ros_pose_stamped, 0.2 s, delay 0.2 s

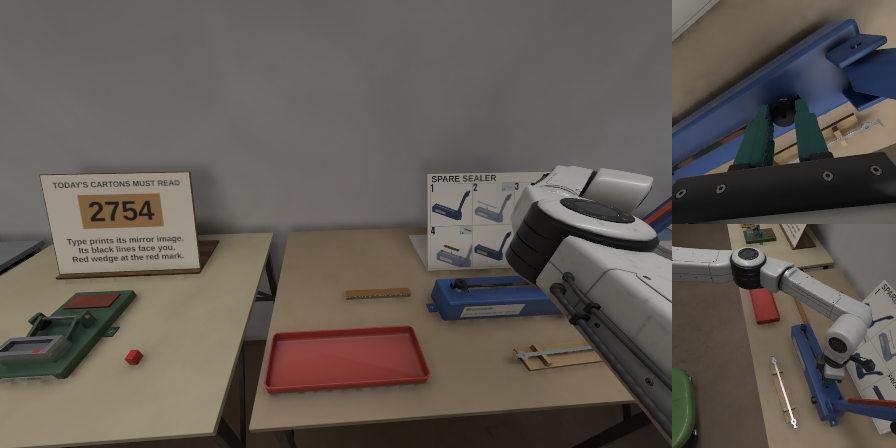R 830 -411 105, 0 0 -100, -46 -89 0, 25. Base. Camera 530 180 510, 83 -14 -54, -17 -99 0
pose: {position: {x: 0.8300, y: -0.4111, z: 0.1055}, orientation: {x: 0.971, y: -0.238, z: -0.001, w: 0.002}}
gripper: {position: 0.0254}
base: {forward: 0.0000, left: 0.0000, turn_left: 0.000}

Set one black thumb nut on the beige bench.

pose: {position: {x: 0.8302, y: -0.4111, z: 0.1060}, orientation: {x: 0.976, y: 0.217, z: 0.000, w: 0.002}}
gripper: {position: 0.0000}
